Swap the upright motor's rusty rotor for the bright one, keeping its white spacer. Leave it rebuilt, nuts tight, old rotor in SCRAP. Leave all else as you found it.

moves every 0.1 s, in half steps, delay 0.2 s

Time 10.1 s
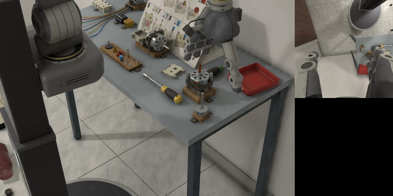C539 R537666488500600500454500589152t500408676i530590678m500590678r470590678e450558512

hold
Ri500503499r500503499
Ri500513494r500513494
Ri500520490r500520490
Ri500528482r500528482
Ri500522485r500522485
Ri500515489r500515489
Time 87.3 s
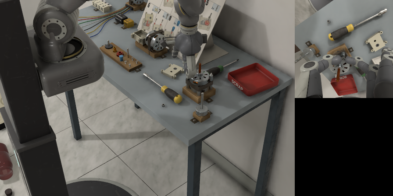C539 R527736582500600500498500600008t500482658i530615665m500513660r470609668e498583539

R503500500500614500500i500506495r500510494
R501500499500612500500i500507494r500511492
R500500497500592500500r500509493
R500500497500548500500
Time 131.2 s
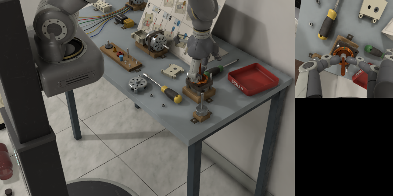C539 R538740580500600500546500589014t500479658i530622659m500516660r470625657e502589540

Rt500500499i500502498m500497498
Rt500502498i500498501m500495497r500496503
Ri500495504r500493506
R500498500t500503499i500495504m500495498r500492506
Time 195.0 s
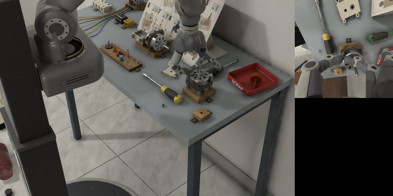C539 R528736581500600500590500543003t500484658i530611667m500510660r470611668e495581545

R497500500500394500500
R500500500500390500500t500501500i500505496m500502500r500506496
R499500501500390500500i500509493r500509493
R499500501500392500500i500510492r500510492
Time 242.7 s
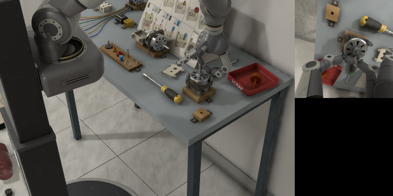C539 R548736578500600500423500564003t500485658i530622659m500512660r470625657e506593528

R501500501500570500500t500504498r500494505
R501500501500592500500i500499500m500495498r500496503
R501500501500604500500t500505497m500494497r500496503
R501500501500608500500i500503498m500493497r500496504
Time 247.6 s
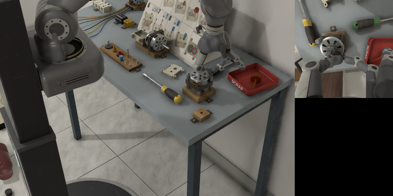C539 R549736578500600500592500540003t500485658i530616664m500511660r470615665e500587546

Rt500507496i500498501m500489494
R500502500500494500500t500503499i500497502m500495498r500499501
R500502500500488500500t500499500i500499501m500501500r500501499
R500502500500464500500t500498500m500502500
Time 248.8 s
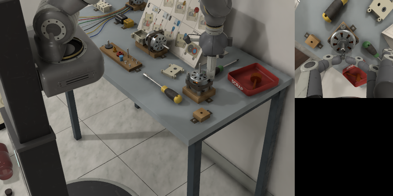C539 R549736579500600500508500600008t500483658i530617664m500514660r470616664e504590536

R499500499500396500500r500503497
R499500499500420500500r500504496
R500500500500462500500r500504496
Rr500505496
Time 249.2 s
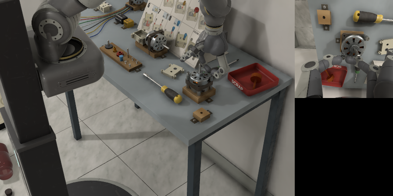C539 R548736579500600500432500573008t500483658i530624658m500514660r470621660e506593528

Ri500500499
Rr500505496
R500500500500504500500t500505500i500501499m500495500r500502498
R500500500500506500500
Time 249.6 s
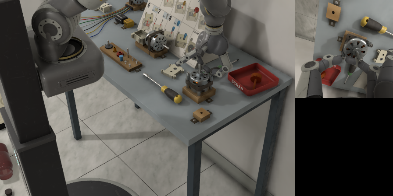C539 R548736579500600500420500561008t500483658i530624658m500514660r470623659e507594527

R500500500500508500500t500502500m500495500
R499500501500508500500t500503498i500499501m500496498r500501499
R499502501500524500500i500496503m500495496r500500499
R499502501500552500500t500504497i500495505m500495497r500499500
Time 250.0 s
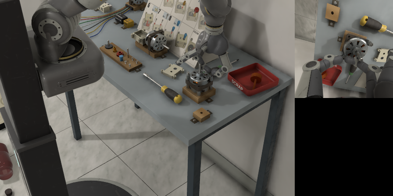C539 R548736578500600500423500564003t500485659i530625656m500512661r470623659e506594527

R500502500500578500500i500495504r500499500
R500502500500596500500i500496503
R501500501500606500500i500497503r500503497e491488529
R501500501500610500500t500505498i500497502m500494497r500504497
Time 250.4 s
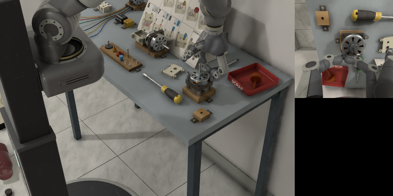C539 R548736579500600500451500587003t500485658i530621660m500511660r470617663e505592530

R501502501500610500500
R500502500500612500500t500506497m500492496r500503497
R501502499500614500500i500498502r500501499
R501502499500612500500t500507496i500497502m500491495
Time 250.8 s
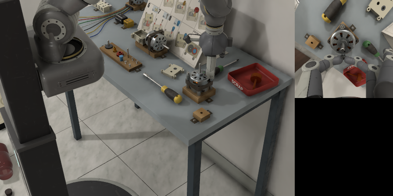C539 R549736579500600500531500595003t500485658i530616664m500511660r470617663e503589538

R501500499500592500500m500490495r500496503
R501500501500548500500t500508496i500497502m500489494
hold
R501502501499500499500t500509495i500498502m500488493r500496502
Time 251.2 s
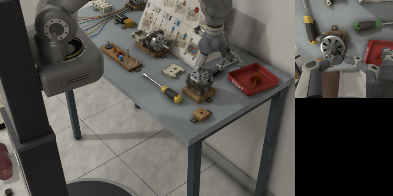C539 R549736578500600500590500543003t500485658i530613666m500511660r470618663e500587546

hold
Ri500497502m500486492r500496503
R501502501500496500500t500506497i500499501m500491496r500499501
R501502501500492500500t500501499i500501499m500498499r500501500
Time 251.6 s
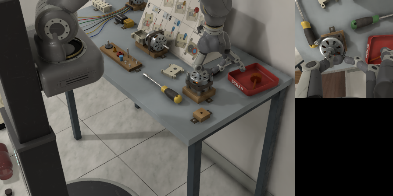C539 R549736578500600500593500537003t500485658i530612667m500511660r470612667e500587547

R500502500500478500500t500499500m500501500r500502499
R500502500500448500500t500497500m500503500
R500502500500420500500e513510464
R499502501500400500500
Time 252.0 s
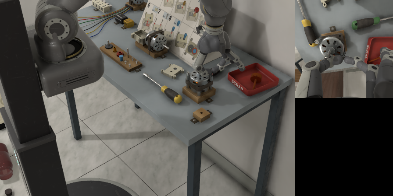C539 R549736578500600500590500544003t500485658i530611668m500511660r470612667e500587546

R499500501500390500500
R499498501500390500500
R499500499500390500500
R499500499499390501500t500501500i500506496m500501500r500505496
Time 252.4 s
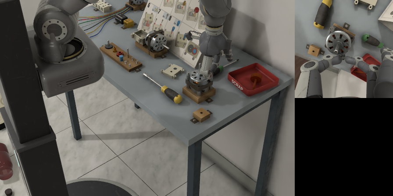C539 R549736579501600500538500592008t500482658i530612667m500514660r470613666e503589538

R499500499499392501500i500509493r500508493
R499500501500394500500i500510492r500509492
R497500500500404500500i500507494r500507494
R499500499500440500500i500505496
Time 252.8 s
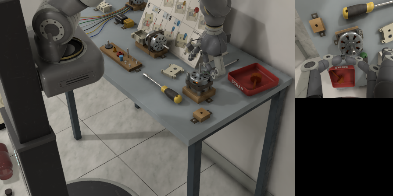C539 R548736579500600500457500590008t500483658i530616664m500514660r470617664e505592531

Rt500500499
Rr500501499
hold
Rt500504500m500496500r500501499
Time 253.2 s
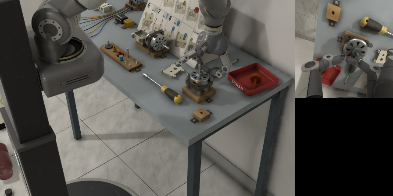C539 R548736578500600500420500561008t500483658i530624657m500515660r470624658e506594527

R500500500500504500500t500505500m500495500
R500500500500506500500m500495500
R499500501500508500500t500499500m500495500
R499502501500514500500t500503498i500499501m500495497r500498502
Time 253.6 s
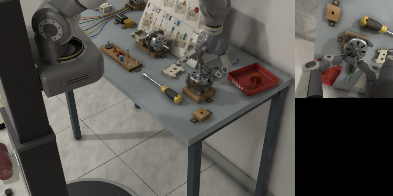C539 R548736578500600500422500562004t500485658i530624657m500512660r470624657e506594527

R500502503500538500500i500498502r500496504
R501502501500566500500t500505498i500497502m500495497r500495504e498496513
R501500501500588500500i500497502r500495504
R501500501500602500500r500496503
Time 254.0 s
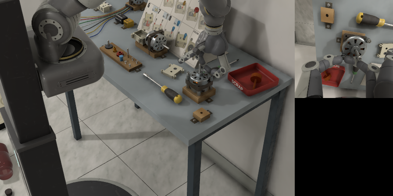C539 R548736579500600500437500578003t500484658i530623658m500511660r470622659e506593529

R501502501500608500500i500496503
R503502500500610500500
R503502500500612500500
R503502500500614500500
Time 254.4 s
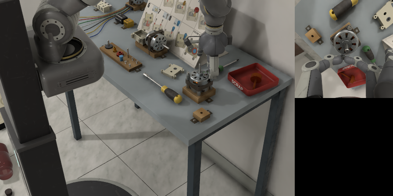C539 R549736579500600500510500599003t500485658i530619661m500511660r470618662e504591534

R501502499501612499500
R501502499501608499500
R501502499500572500500
hold
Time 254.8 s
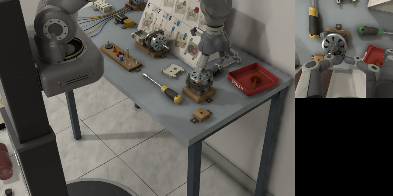C539 R549736579500600500582500557003t500485658i530617663m500511660r470618663e501588543

R501502499500504500500
hold
Rt500503498m500495498
R500502500500494500500t500501499m500498499
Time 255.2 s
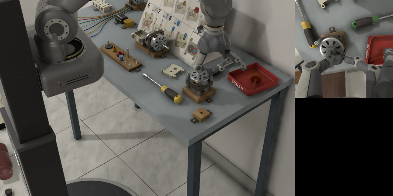C539 R549736578500600501593500537003t500485658i530617663m500511660r470618663e500587546

R500502500500488500500t500499500m500501500
R500502500500464500500t500498500m500502500
R500502500500434500500t500497500m500503500
R500500500499408499500
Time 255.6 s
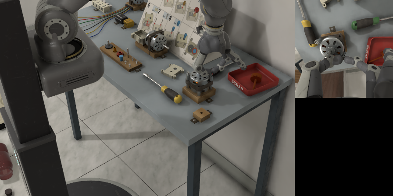C539 R549736579500600501590500544003t500484658i530617663m500511660r470618663e500587546

R499500501499392499500
R499500501499388501500t500501500i500502498m500502500r500502499e516514458
R499500501499390501500t500501500i500505496m500501500r500504497
R500500500500390500500i500506495r500505496
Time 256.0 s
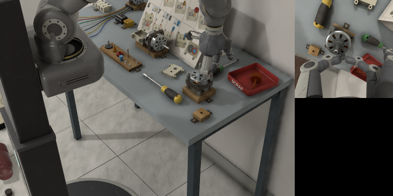C539 R549736579501600500538500592008t500482658i530617663m500514660r470618663e502589540

R497500500500392500500i500505496r500503497
R497500500500394500500r500505496
R499500499500394500500i500502499
R499500499500420500500
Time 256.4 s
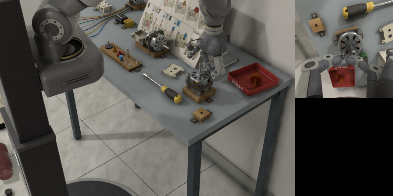C539 R548736579500600500457500590008t500483658i530623658m500514660r470621661e505592532

R499500499500462500500r500501499
hold
hold
R500500500500506500500t500504500m500495500
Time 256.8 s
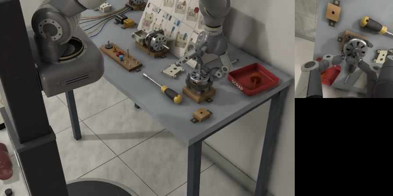C539 R548736578500600500420500560008t500483658i530625657m500514660r470625657e506594527

R500500500500508500500t500505500
R500500500500508500500t500502500m500495500
R500500500500514500500m500499499
R500502503500538500500t500503497i500499501m500495496r500498502
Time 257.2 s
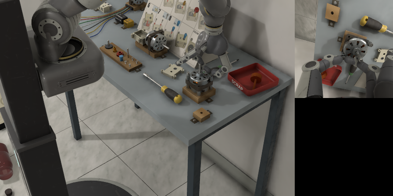C539 R548736578500600500423500563003t500485659i530624657m500511661r470624657e506593527

R500502503500566500500i500498502m500494496r500496503
R501502501500588500500t500504498i500497503m500494497e490486539
R501500501500602500500
R501500501500610500500i500497502r500496503
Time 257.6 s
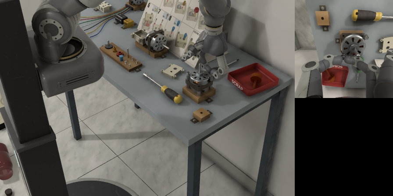C539 R548736579500600500451500587003t500484658i530623658m500511660r470622660e506592530

R503500500500614500500t500505498i500498502m500493497r500495504
R501500499500616500500t500506497i500497502
R501502499500614500500i500495504m500492496r500496503
R501502499500612500500i500496503m500491495r500497502
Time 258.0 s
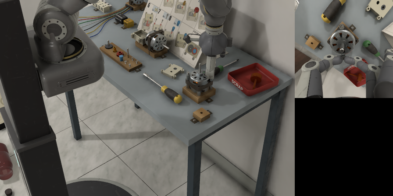C539 R549736579500600500533500594003t500485658i530620661m500511660r470617663e503589539

R501502499500606500500t500507497i500495503m500490495r500497502
R501502499500568500500
Rt500508496i500496503m500488494r500497502
hold
